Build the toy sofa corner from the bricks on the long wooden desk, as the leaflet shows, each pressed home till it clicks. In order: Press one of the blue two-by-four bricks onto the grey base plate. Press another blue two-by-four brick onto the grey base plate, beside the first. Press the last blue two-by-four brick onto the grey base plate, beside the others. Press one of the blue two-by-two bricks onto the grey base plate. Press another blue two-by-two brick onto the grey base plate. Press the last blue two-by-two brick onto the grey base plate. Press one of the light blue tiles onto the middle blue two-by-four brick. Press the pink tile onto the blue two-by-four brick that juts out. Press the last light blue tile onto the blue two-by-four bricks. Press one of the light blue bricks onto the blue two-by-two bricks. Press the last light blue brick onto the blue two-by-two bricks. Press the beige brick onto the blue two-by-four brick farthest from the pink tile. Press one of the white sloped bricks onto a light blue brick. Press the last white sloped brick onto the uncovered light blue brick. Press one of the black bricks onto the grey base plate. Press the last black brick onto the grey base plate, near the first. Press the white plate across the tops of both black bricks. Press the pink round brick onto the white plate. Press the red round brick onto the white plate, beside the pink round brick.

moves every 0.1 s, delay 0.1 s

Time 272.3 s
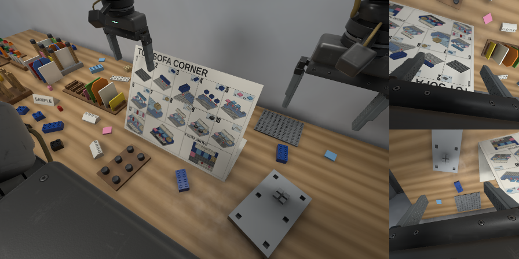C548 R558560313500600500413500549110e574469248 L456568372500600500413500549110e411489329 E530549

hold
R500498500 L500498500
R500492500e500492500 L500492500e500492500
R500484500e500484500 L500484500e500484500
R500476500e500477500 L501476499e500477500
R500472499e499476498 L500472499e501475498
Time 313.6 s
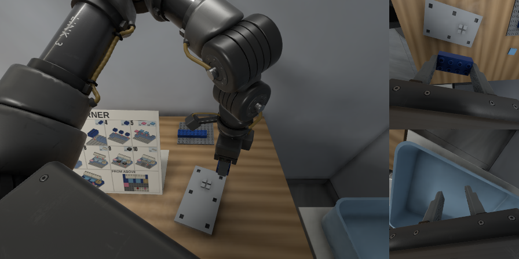C548 R640603294500600500577500564041e643518235 L519603313500600500529500596063e474511348 E530549

hold
L499504509500499500500
L500510520500498500500
L500517534500496500500
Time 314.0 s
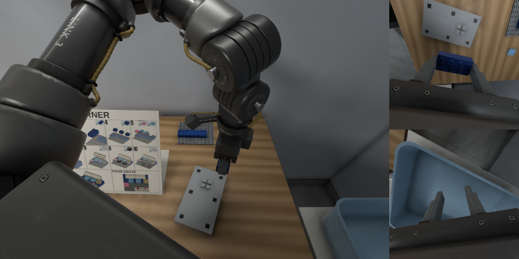C548 R640603294500600500577500564041e643518235 L519604316500600500528500596063e473512348 E530549

L499522544500495500500
L498525550500494500500
L498526552500494499500
L499526552501494499500e486519509
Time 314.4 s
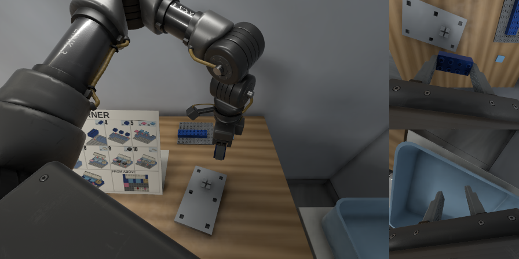C548 R640603294500600500577500564041e643518235 L519613333499600499522501598063e467520353 E530549

L499526552501495500500
L500526552501495500500
L500526552501494500500
L500526551501494499500
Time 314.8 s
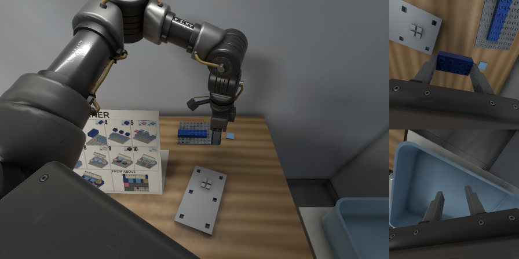C548 R640603294500600500577500564041e643518235 L518624354499600499514501599063e463528357 E530549

L500527551501494499500
L499529549501495500500
L500532548501495500500e515524500
L500533542501495500500e516524499
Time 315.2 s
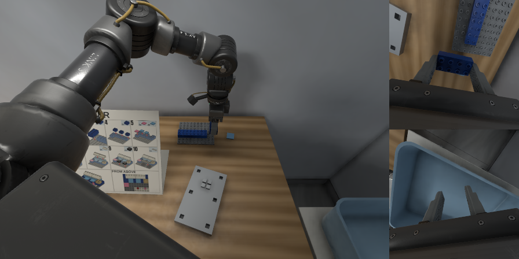C548 R640603294500600500577500564041e643518235 L518635374499600499507501600063e465538358 E530549

L501532533501496499500e515525498
L501528519e511522498
L501521509
L501512502
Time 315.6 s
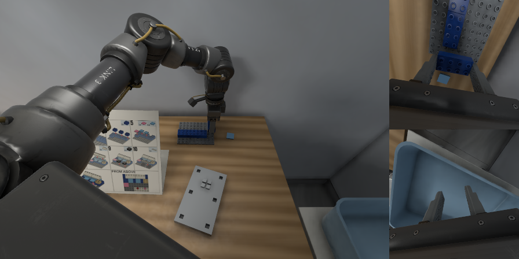C548 R640603294500600500577500564041e643518235 L517647385500600500502500600063e470547357 E530549

hold
hold
hold
hold
L500507500
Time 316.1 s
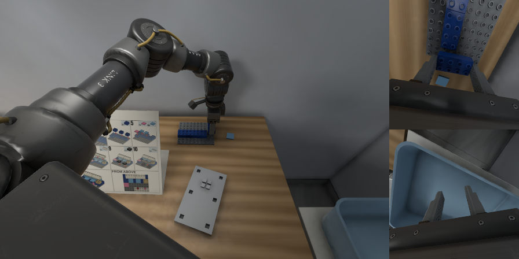C548 R640603294500600500577500564041e643518235 L518650386500600500502500600063e471550357 E530549

L499515500
L498515499
L498509500
L498504500500499500500
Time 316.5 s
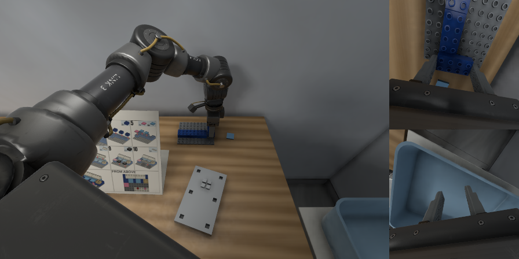C548 R640603294500600500577500564041e643518235 L517654385500600500502500600063e472553357 E530549

L498504500
L499504499
L500504500
L500504500
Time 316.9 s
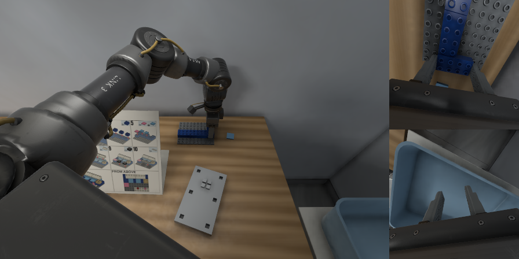C548 R640603294500600500577500564041e643518235 L517656386500600500501500600063e472554357 E530549

L500505500
L500506500
L500508500
L500510500
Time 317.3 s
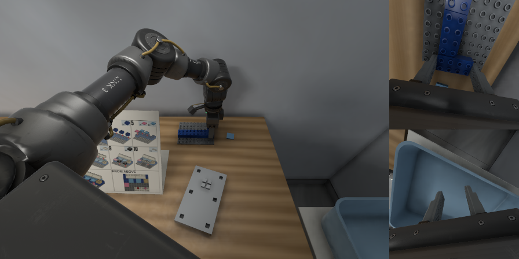C548 R640603294500600500577500564041e643518235 L517656386500600500501500600063e472555358 E530549

L500511500
L500511500
L500509500
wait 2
L500504500
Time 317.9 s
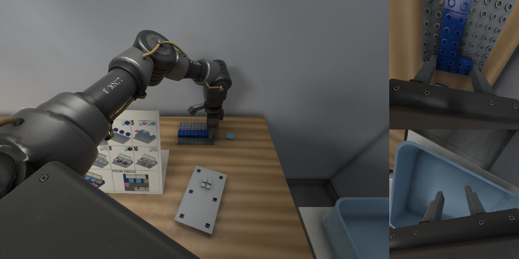C548 R640603294500600500577500564041e643518236 L517657386500600500501500600063e473556357 E530549

L500501500499500500512
L500500500
hold
L500500499
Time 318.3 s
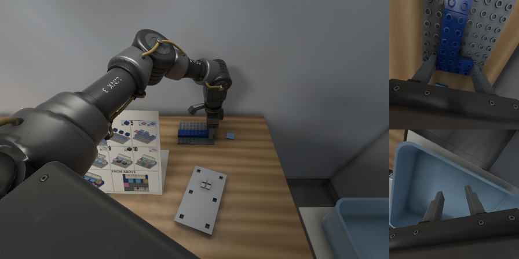C548 R640603294500600500577500564041e643518235 L517657386500600500501500600073e472555357 E530549

L500497499
L500489500
L500480499500501500500
L502468491500504500500
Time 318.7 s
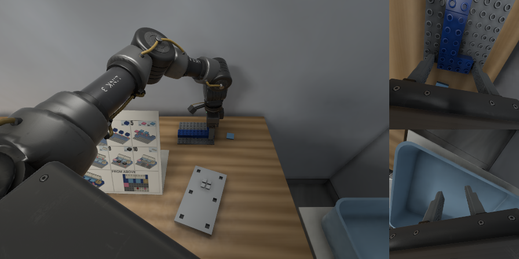C548 R640603294500600500577500564041e643518235 L517654386500600499501501600075e472555357 E530549

L504460481500508500500e490465502
L506456472500512500500
L506460465500515500500
L508462461500517500500
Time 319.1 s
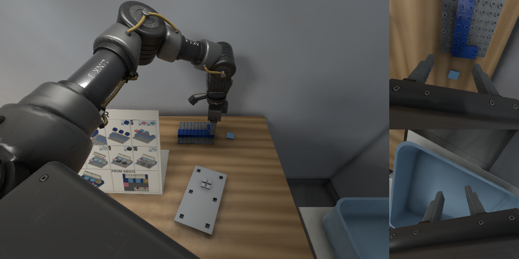C548 R640602294500600500577500564041e643518235 L519638378500600500514500599075e468542358 E530549

L508466460500517500500
L509468459499518501500
L509468457499518501500
L509469457499518500500
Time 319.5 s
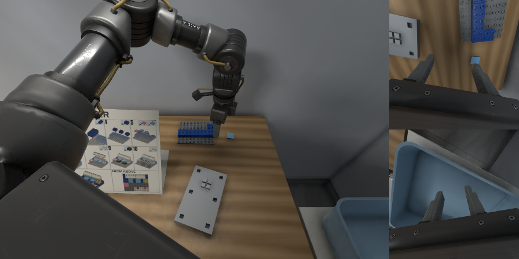C548 R640602294500600500577500564041e643518235 L522625361500600500537500593075e467530356 E530549

L509470457500518500500e508473491
L509470457500519500500e511472489
L509470458499519500500
L509472460499517501500
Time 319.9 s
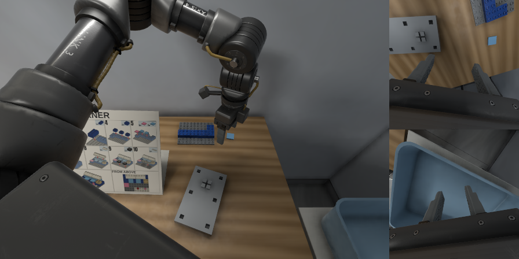C548 R640603294500600500577500564041e643518235 L526613344500600501560499580075e470520353 E530549

L507476466499514501500
L506481474500511500500
L504487482499508500500
L502493490
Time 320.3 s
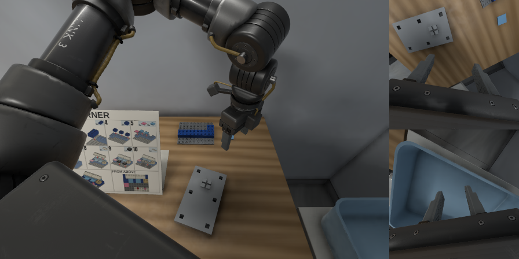C548 R640603294500600500577500564041e643518235 L529604332500600501574500568075e474512349 E530549

L500498497499502500500
hold
hold
hold
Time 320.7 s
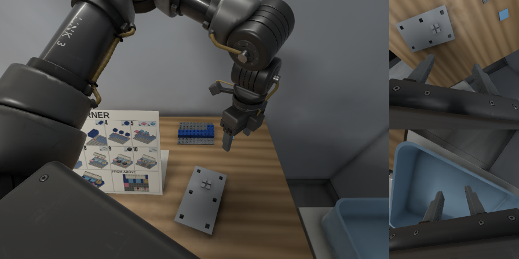C548 R640603294500600500577500564041e643518235 L529603330500600500576500565075e474511348 E530549

B500500498
B500500492
B500500482
B500500471
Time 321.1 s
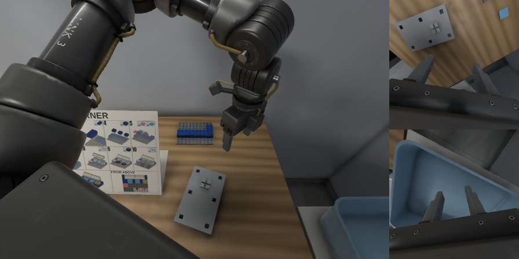C548 R640603294500600500577500564041e643518236 L529603330500600500575500566075e474511347 E530549

R501500498 L502500498 B500500461
B500500453
R501500498 B500500445
B500500438
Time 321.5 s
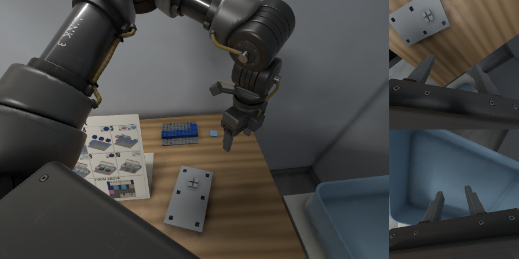C548 R640603294500600500577500564041e642518238 L529603330500600500575500566075e472511347 E530549

R500500499 B500500431
B500500425
R501500499 B500500420
L501499499 B500500417
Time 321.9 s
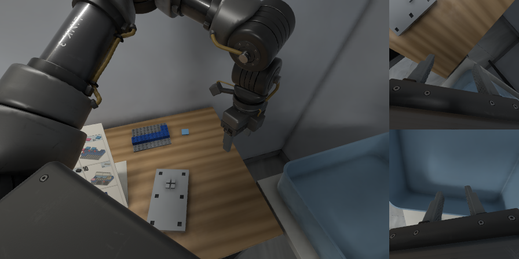C548 R640603293500600500577500564041e643518239 L529603330500600499575501566075e471511347 E530549

B500500415
B500500413
B500500415
R499499499 B500500415
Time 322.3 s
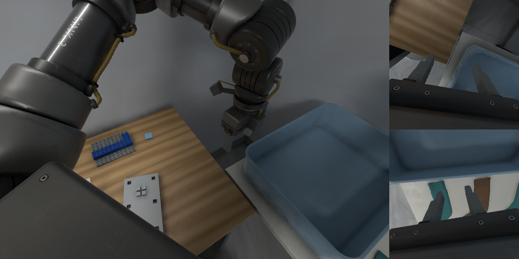C548 R641603293499600500577500564041e642518239 L530603330500600500575501566075e471511347 E530549

B500500418
B500500421
B500500427
B500500434
